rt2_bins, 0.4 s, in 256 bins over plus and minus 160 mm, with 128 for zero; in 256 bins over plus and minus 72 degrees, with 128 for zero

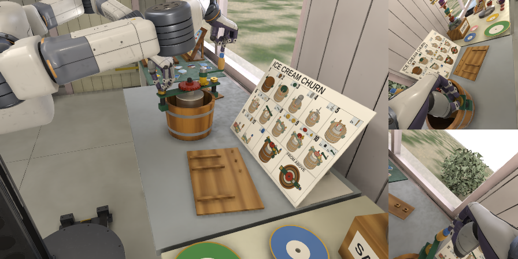R 728 17 1077, 8 7 -99, 99 7 9, 0, tips 21 44 80, 18 48 124, 6 43 75, -10 40 66, -22 39 60. L 474 11 981, 1 0 -100, -56 83 -1, 6, tips 15 -36 124, 23 -56 125, 6 -58 125, -10 -40 67, -21 -39 59. Base. Camera 168 -797 1341, 40 74 -53, 88 -48 0

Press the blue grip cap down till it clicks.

0 128 128 123 127 128 128 255 128 128 128 128 128 128 128 128 128 128 128 128 128 128 128 128 128 128 128 128 128 237 128 128 128 128 127 128 128 128 128 128 128 128 128 128 128 128 128 128
